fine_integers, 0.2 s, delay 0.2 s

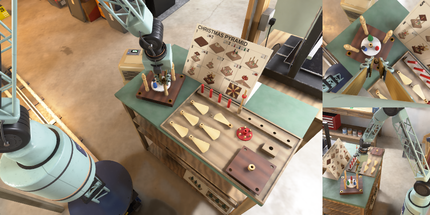R 661 -185 153, 19 15 -97, 61 -79 0, 19. Base. Camera 194 -720 903, 36 47 -81, 66 -74 -13
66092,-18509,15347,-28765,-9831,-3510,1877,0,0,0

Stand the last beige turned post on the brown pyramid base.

66081,-18502,15130,-28792,-9840,-3517,893,0,10,0
